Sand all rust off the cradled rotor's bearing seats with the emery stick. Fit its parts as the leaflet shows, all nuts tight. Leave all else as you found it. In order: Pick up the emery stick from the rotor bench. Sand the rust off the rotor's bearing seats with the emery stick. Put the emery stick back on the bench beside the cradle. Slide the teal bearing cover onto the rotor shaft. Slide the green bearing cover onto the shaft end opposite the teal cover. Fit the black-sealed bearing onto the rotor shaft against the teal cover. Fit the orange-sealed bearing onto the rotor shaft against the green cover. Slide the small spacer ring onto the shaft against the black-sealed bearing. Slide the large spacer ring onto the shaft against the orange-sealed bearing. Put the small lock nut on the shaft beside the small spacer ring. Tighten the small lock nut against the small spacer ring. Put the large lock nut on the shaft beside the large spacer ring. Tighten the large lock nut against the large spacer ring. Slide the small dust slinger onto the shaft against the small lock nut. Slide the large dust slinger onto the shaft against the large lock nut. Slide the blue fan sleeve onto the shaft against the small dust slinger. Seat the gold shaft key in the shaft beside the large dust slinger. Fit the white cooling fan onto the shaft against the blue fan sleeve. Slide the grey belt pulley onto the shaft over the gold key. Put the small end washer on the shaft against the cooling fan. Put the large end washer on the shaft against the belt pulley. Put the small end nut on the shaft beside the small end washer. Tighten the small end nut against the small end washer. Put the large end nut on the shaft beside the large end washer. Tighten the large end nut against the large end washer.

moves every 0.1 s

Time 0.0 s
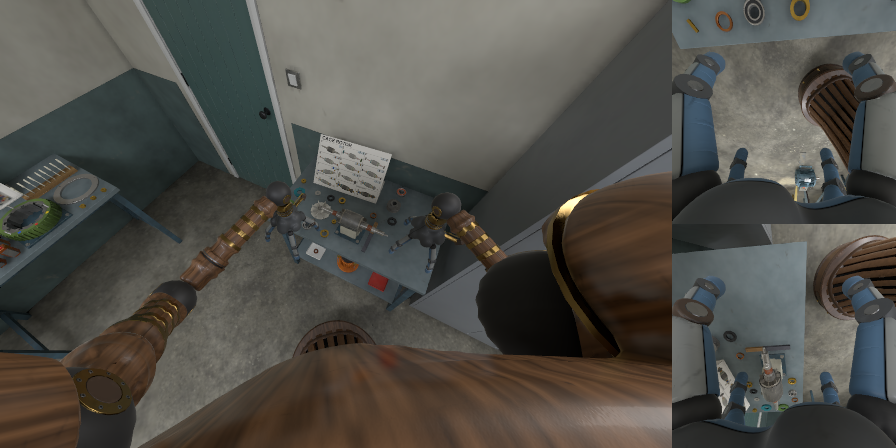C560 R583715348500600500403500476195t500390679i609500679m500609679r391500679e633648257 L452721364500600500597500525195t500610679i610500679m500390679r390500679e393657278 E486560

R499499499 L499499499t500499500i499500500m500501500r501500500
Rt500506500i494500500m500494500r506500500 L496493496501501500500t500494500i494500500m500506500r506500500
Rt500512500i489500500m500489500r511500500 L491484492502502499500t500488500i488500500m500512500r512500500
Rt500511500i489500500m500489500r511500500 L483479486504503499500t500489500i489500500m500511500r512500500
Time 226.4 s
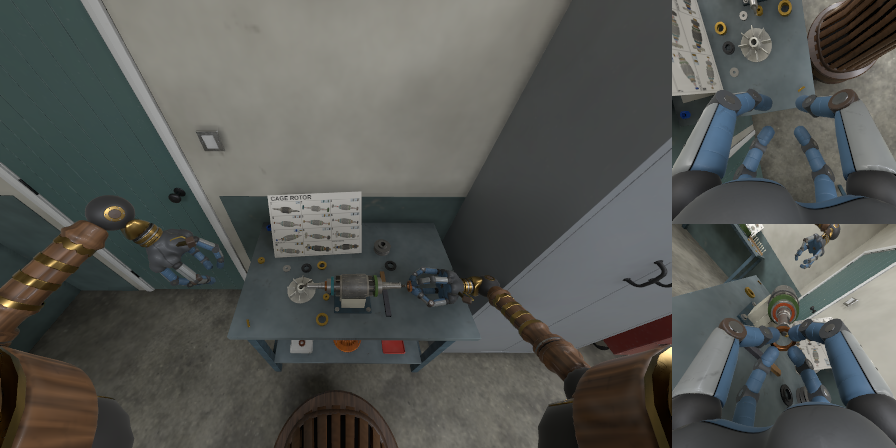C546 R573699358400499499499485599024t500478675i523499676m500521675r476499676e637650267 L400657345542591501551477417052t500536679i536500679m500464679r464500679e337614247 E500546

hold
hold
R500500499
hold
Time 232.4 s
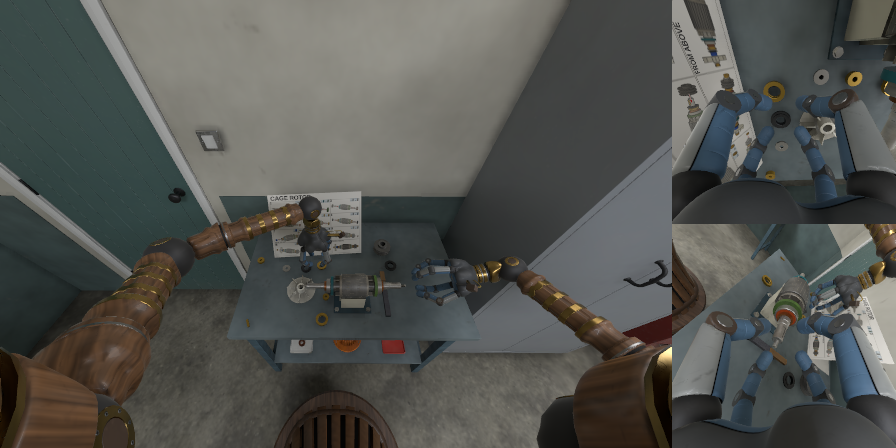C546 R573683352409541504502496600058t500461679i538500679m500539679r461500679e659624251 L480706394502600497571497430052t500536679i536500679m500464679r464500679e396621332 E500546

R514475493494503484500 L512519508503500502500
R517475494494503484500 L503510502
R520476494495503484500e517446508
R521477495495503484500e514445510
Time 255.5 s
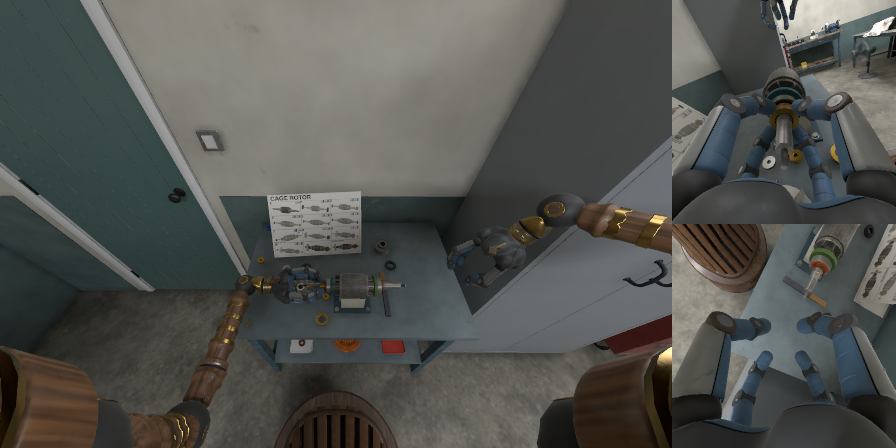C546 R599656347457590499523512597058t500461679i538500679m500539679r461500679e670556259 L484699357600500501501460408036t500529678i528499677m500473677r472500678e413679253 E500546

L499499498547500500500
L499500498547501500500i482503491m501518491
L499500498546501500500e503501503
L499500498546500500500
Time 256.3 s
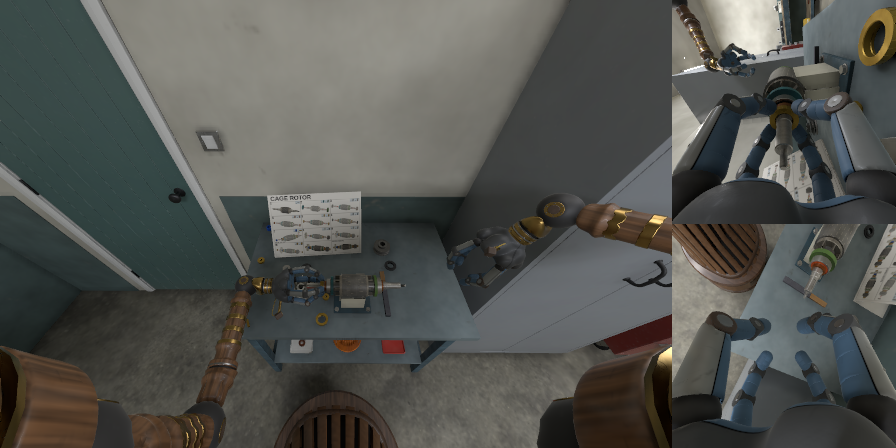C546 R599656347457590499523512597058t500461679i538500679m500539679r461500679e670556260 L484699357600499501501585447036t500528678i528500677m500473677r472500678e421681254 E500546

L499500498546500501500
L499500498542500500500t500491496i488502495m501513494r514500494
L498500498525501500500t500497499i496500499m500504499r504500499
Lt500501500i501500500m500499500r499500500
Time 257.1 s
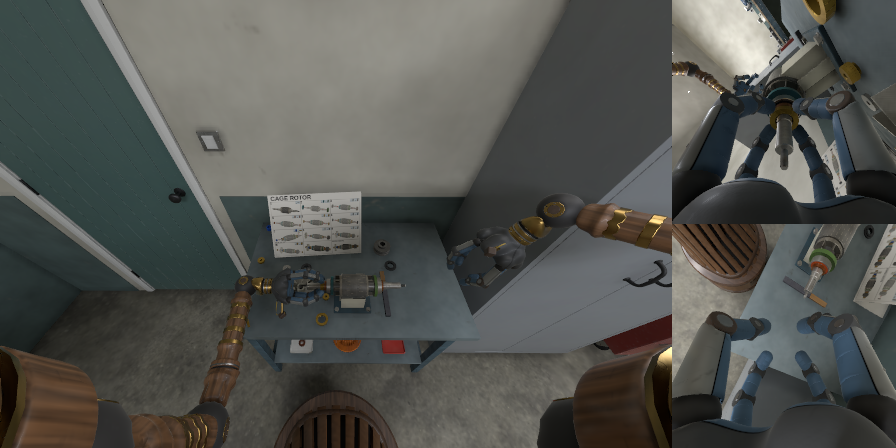C546 R599656347457590499523512597058t500461679i538500679m500539679r461500679e670556260 L484699357600500501500600492042t500531678i530500677m500470678r469499678e422681254 E500546

L499500499454500500500i502500500e459492502
L498500499452500500500i502500501m500497501r497500501e464491503
L498500498451500500500t500502501i503500501m500497501r497500501
L499499498451500500500m500497501e487496502
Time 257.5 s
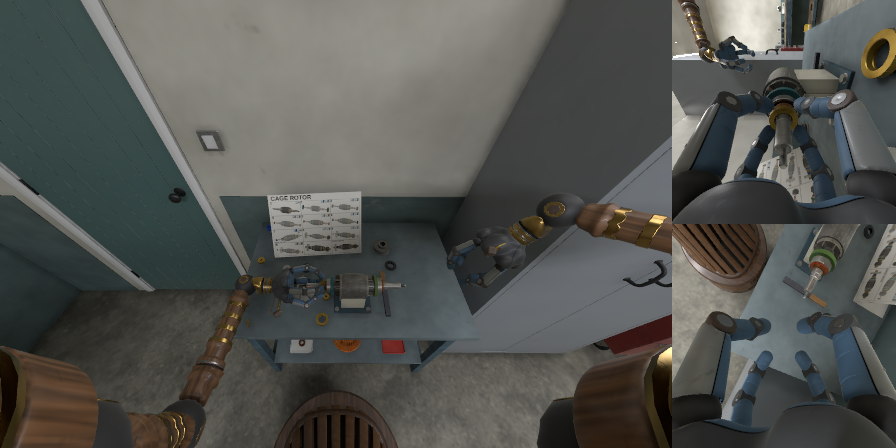C546 R599656347457590499523512597058t500461679i538500679m500539679r461500679e671556260 L484699357600501501500571429046t500533678i533500678m500467678r467500678e409678254 E500546

L500499499451500500500t500502501m500498501
L499499499451500500500e486495503
L499499499452499499500r499500500
L498500499452499500500i501500501e486494503
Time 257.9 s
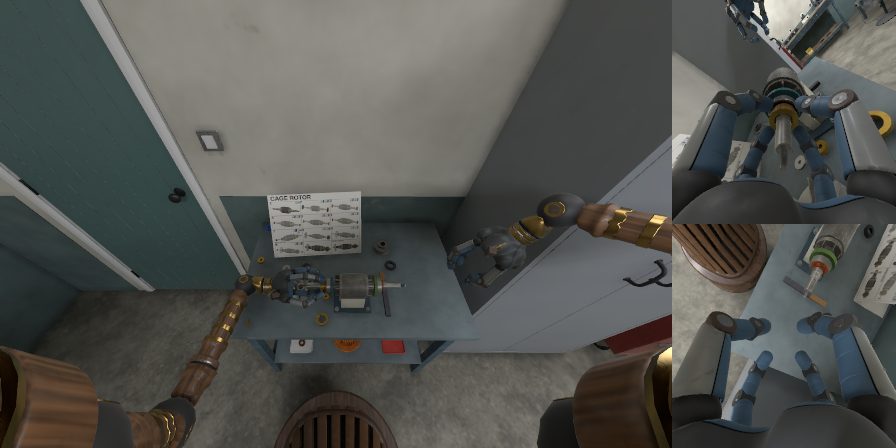C546 R599656347457590499523512597058t500461679i538500679m500539679r461500679e670556259 L484699357600500501501495400051t500535679i535500678m500465679r465500679e403676255 E500546

L499500498452500500500
L498499499452500500500e484493505
L499499499453500499500
L499499499468499500500
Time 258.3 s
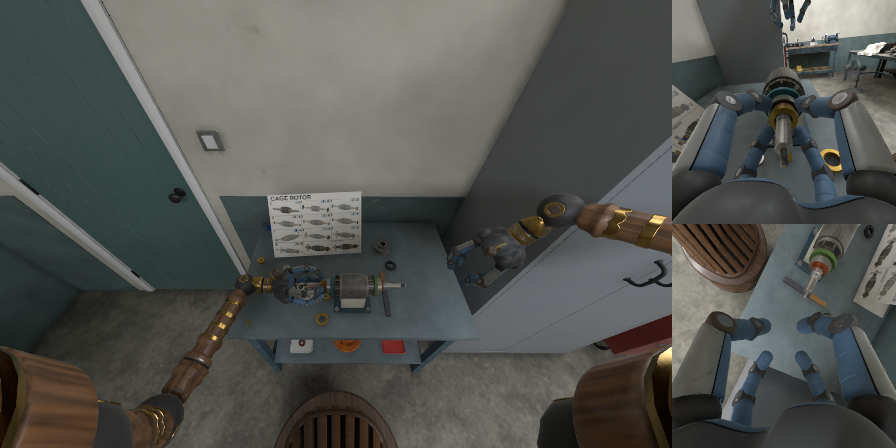C546 R599656347457590499523512597058t500461679i538500679m500539679r461500679e671556259 L484699357600500501501429429051t500535679i536500679m500465679r465500679e397674257 E500546

L500500498487499500500
hold
hold
L499499499480500500500e490495506
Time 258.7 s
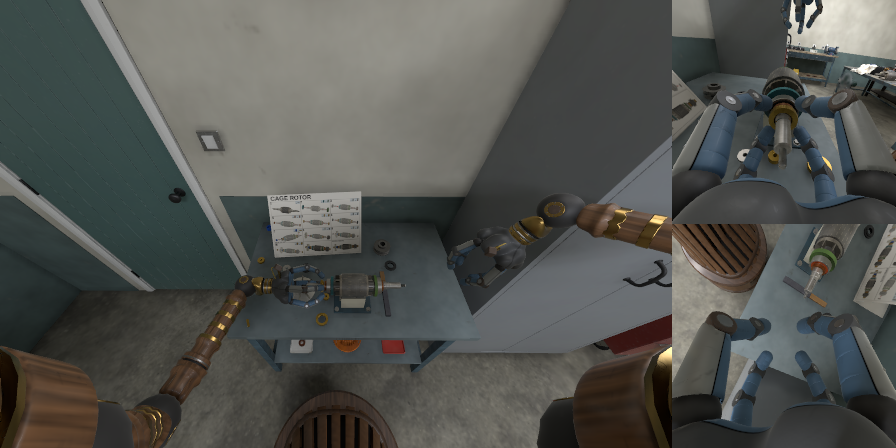C546 R599656347457590499523512597058t500461679i538500679m500539679r461500679e671556259 L484699357600500501501421438051t500535679i536500679m500465679r465500679e396673256 E500546

L499499499459500500500
L498499499452500500500
L498499499450500499500e482489510
L499500499449500499500
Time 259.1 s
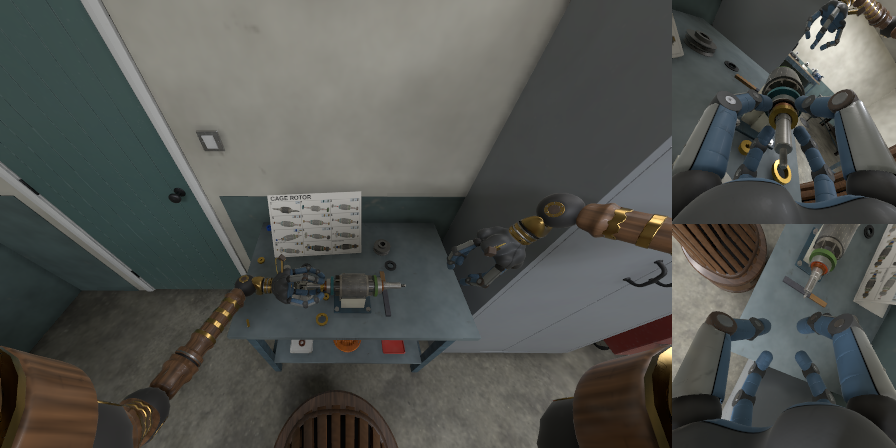C546 R599656347457590499523512597058t500461679i538500679m500539679r461500679e671556259 L484699357600500501500400502051t500535679i536500679m500465679r465500679e388669259 E500546

L499500499449500500500
L499499499449500500500e481486512
L499499499448499500500t500499500i499500500
L499500499447499500500t500494500i493500500m500506500r506500500
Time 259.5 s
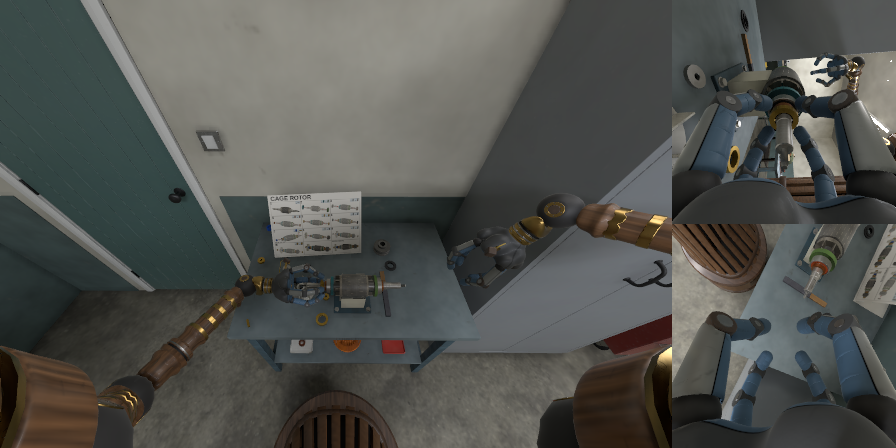C546 R599656347457590499523512597058t500461679i538500679m500539679r461500679e671556259 L484699357600500501499431573051t500535679i536500679m500465679r465500679e380663264 E500546

L499499499447500500500t500489500i488500500m500512500r511500500e481482517
L499499498461500500500t500497500i498500499m500502500r502500500
L498500499484500500500t500497497i494500496m500505497r505500497
Lt500491494i487500492m500512492r512501493
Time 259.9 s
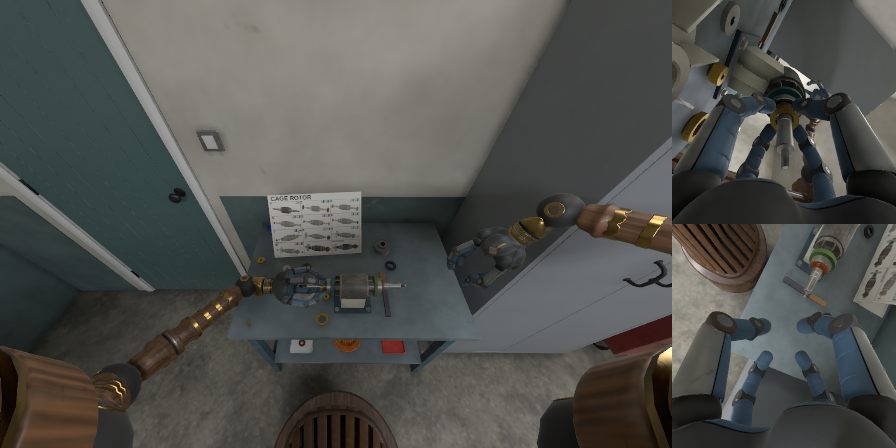C546 R599656347457590499523512597058t500461679i538500679m500539679r461500679e671556259 L484699357600500501499480598040t500530680i530500679m500471679r470500679e374658268 E500546

L499499499503500500500t500488494i483500492m500516492r516501492
L499499499518500500500t500488495i483500492m500516492r517500492
L498499499538500500500t500488494i483501491m500517491r517500491
L499499498550500500500e518516487
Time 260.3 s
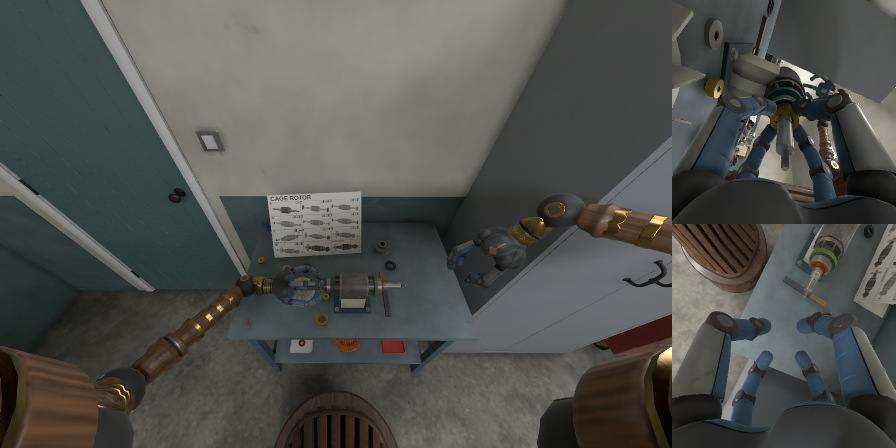C546 R599656347457590499523512597058t500461679i538500679m500539679r461500679e671556259 L484699357600500501499453588036t500528678i527499677m500473677r471500677e377661266 E500546

L499499498554500500500m501516492
L498499498554500500500
L498499498552501500500e519513492
L499499498551501500500
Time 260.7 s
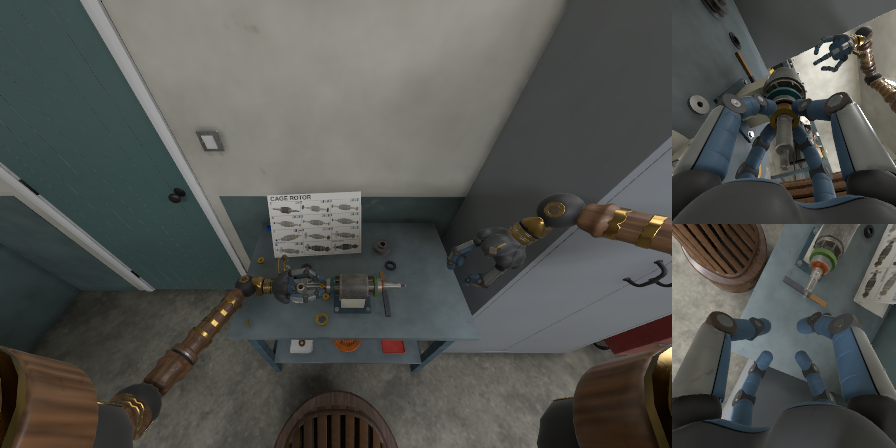C546 R599656347457590499523512597058t500461679i538500679m500539679r461500679e670556259 L484699357600500501500404528036t500528678i528500677m501473677r472500677e386668260 E500546

L499499498551501500500
L499499498551500500500e518510495
L498499498550500500500
L498499498549501500500
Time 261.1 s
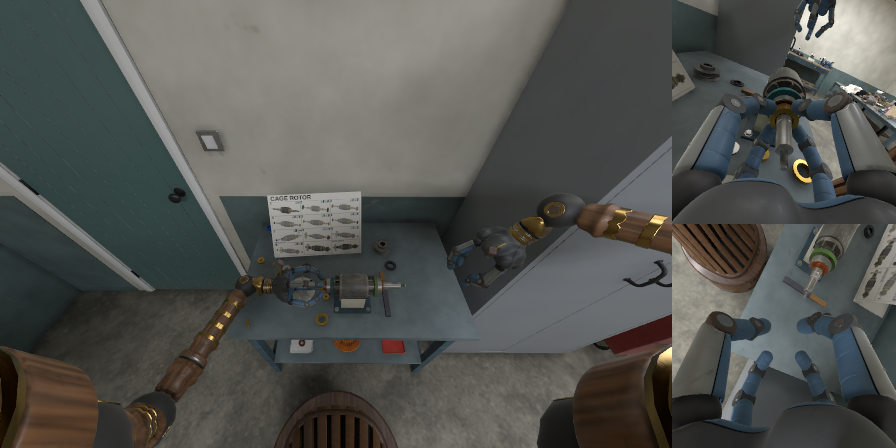C546 R599656347457590499523512597058t500461679i538500679m500539679r461500679e670556259 L484699357600500502501412453036t500528677i528500677m501473677r472499677e394672256 E500546

L498499498549501500500i482501491m499517491r516501492e516507499
L498500498549501500500
L499500498549501500500
L499500498548500500500e513505499
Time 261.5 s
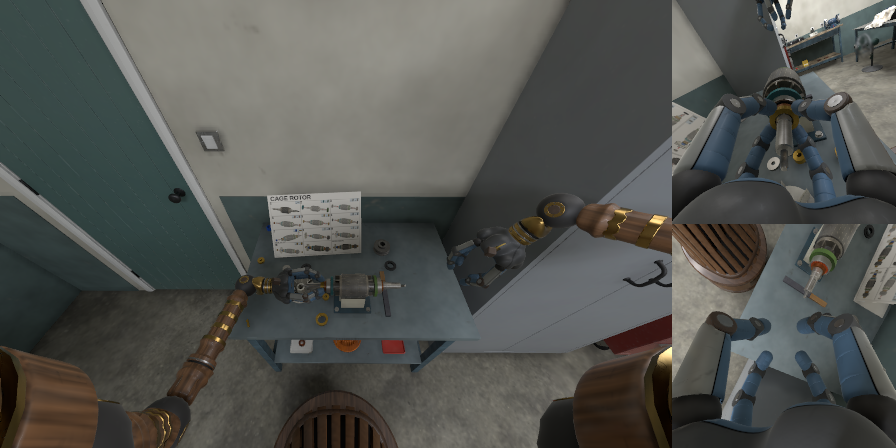C546 R599656347457590499523512597058t500461679i538500679m500539679r461500679e670556259 L484699357600500501501468405036t500528677i528500677m500473677r472500677e402676255 E500546

L498500498548500500500
L498500498549501500500
L498500498549501500500e511504501
L499500498549500500500
